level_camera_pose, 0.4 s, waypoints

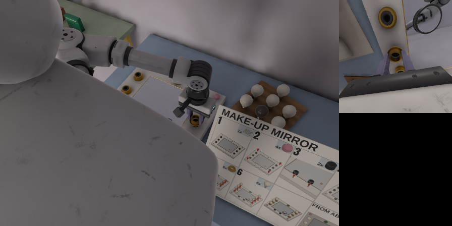R 52 713 445, 0 100 1, -85 -1 52, 33. Base. Camera 787, -5 83 55, 100 6 0
R513678361500600501415499552033 B500500500

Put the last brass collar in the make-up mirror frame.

R513679361500600501415499552000
